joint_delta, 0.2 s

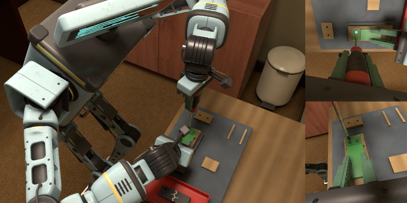R joints 108 55 -76 117 -67 50 -38, 465 -88 931, 2 79 -61, 100 -1 2, 20. L joints 152 8 -95 86 -59 91 64, 455 -28 1058, 0 -1 -100, -23 -97 1, 29. Torso joints 341. Base. Camera 652 -632 1821, -31 56 -77, 88 48 0

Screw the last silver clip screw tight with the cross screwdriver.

R500499498500497501502500 L532493460498533474778471 B500500500
